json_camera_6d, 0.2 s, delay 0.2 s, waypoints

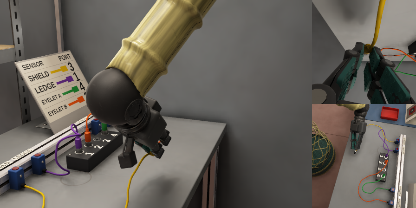R 1 81 743, 27 40 88, -83 -36 42, 13. Camera 375, 0 -96 -28
{"arm": {"position": [0.001, 0.081, 0.743], "rotation": [-0.483, 0.845, -0.231, -0.831, -0.360, 0.423], "gripper": 0.013}}

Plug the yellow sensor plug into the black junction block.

{"arm": {"position": [-0.020, 0.057, 0.755], "rotation": [-0.680, 0.710, -0.181, -0.686, -0.529, 0.500], "gripper": 0.000}}
